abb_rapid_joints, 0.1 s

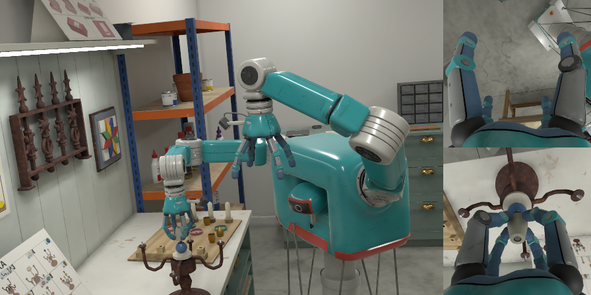R joints 89 43 -70 91 95 -93 62, 481 -128 222, 0 0 -100, 100 8 0, 24, tips 0 -18 122, 19 0 122, 0 20 122, -19 0 123. L joints 119 72 -72 92 -55 115 -34, 384 274 490, 0 0 -100, 0 -100 0, 126, tips 0 73 123, 73 0 123, 0 -73 123, -73 0 123. Torso joints 451. Base. Camera 891 1271 774, -37 -91 -20, -91 39 -9
T_ROB_R: MoveAbsJ [88.5,42.7,-69.6,91.2,94.9,-93.3,62.0], vmax, fine, tool0;
T_ROB_R: g_MoveTo 24.3;
T_ROB_R: Set_thumb [0.0,-18.1,122.3];
T_ROB_R: Set_index [19.0,0.0,122.2];
T_ROB_R: Set_middle [0.0,19.6,122.3];
T_ROB_R: Set_ring [-18.7,0.0,122.6];
T_ROB_L: MoveAbsJ [119.1,71.8,-71.6,92.4,-55.2,115.2,-34.4], vmax, fine, tool0;
T_ROB_L: g_MoveTo 126.1;
T_ROB_L: Set_thumb [0.0,72.7,123.1];
T_ROB_L: Set_index [72.8,0.0,123.1];
T_ROB_L: Set_middle [0.0,-72.8,123.1];
T_ROB_L: Set_ring [-72.8,0.0,123.1];
Set_torso [451.1];
Set_base [0.0,0.0,0.0];

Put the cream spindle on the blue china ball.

T_ROB_R: MoveAbsJ [87.8,42.7,-70.7,91.7,94.3,-91.8,62.3], vmax, fine, tool0;
T_ROB_R: g_MoveTo 9.7;
T_ROB_R: Set_thumb [0.0,-15.1,121.3];
T_ROB_R: Set_index [14.0,0.0,121.2];
T_ROB_R: Set_middle [0.0,15.6,121.3];
T_ROB_R: Set_ring [-14.7,0.0,121.6];
T_ROB_L: MoveAbsJ [119.2,71.7,-71.6,92.3,-55.1,115.3,-34.4], vmax, fine, tool0;
